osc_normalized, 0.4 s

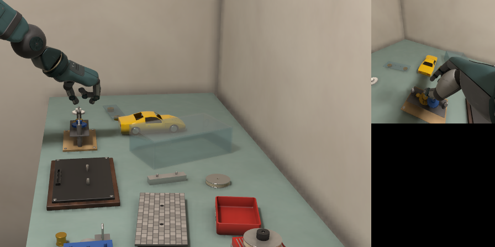R 456 -347 110, 49 10 -86, 19 -98 -1, 13, tips 15 27 124, 16 66 125, 6 44 74. Base. Camera -869 -650 512, 95 3 -32, 4 -100 3

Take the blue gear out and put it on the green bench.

[-0.133, 0.046, -0.208, 0.007, -0.016, -0.029, 0.71, 0.000, 0.000, 0.000, 0.000, 0.000, 0.000, 0.000, 0.000, 0.000, 0.000, 0.000, 0.000]
